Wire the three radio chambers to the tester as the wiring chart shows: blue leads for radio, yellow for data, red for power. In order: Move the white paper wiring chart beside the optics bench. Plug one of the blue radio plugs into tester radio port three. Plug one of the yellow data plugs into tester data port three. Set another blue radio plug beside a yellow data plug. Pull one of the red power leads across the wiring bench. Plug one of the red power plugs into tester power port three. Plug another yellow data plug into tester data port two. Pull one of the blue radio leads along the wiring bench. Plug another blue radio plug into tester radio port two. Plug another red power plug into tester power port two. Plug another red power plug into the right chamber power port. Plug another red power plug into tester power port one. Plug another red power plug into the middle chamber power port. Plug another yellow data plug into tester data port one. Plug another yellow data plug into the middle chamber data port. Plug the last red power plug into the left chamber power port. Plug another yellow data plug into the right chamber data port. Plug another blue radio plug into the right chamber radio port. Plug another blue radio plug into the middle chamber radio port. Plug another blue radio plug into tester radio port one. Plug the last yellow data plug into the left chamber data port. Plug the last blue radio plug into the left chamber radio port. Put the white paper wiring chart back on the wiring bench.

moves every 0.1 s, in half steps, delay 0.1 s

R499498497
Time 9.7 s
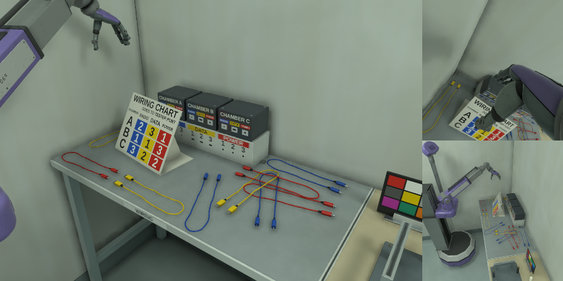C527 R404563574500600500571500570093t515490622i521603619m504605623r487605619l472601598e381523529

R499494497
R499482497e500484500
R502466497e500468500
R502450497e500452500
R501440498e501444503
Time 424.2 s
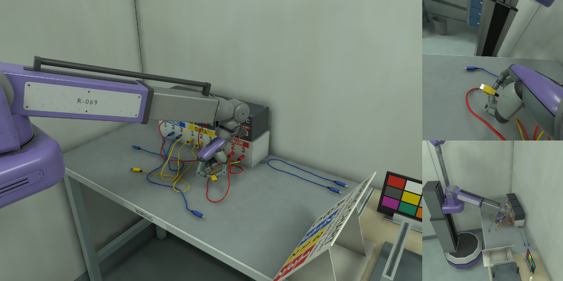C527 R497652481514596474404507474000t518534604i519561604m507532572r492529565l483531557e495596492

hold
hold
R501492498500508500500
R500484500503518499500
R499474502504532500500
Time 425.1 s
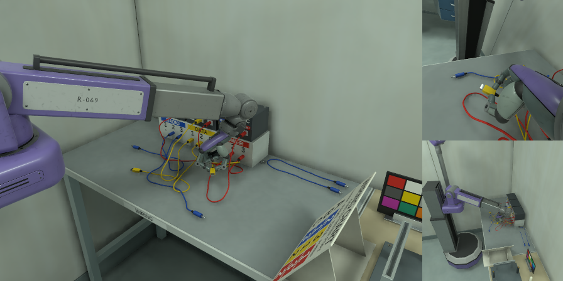C527 R496644482504597475401507512000t518534604i519561604m507532572r492529565l483531557e501588484

R495466508507560500500t501508496i501492496m500500499
R495468511507560500500
R497468512508560498500t502509495i502491495m500500499r500500498l500501500
R497470512507560497500t501510495m500500499
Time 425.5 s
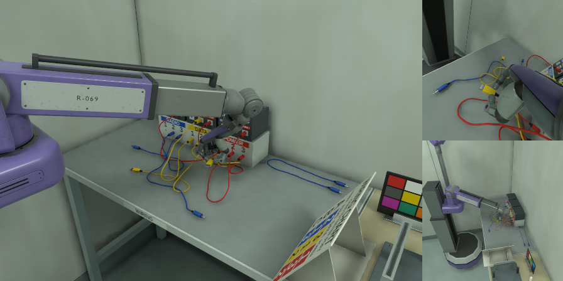C527 R495637485495598480416506554000t518534604i519560604m507532571r492529565l483531557e501582475

R496474514507560497500
R495476516507560497500l501500500
R497478517505560496500
R498480515502560497500
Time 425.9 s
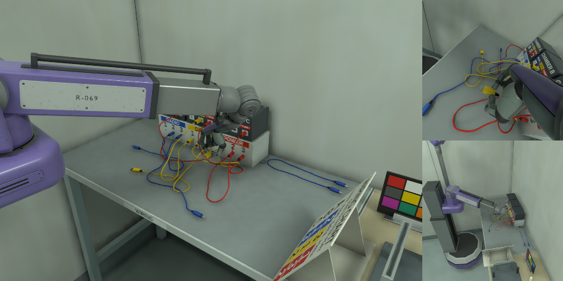C527 R495633488490598485440506580000t517535604i520560604m507532570r492529564l483531556e496578467

R499482516502560497500
R500484519504560498500
R500486519504560498500
R500488519501560498500
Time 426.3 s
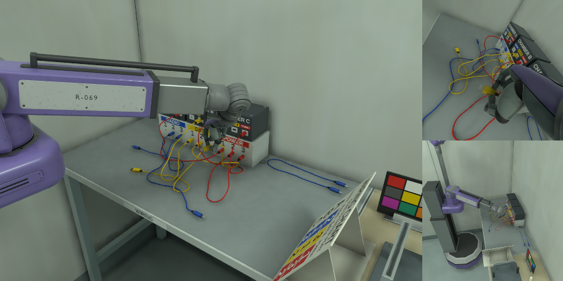C527 R495630492486599491477505597000t517535604i520560604m507532570r492529564l483531556e488575462

R502488520501560498500
R502488520500560500500
R502490520500560500500
R503492521500560500500
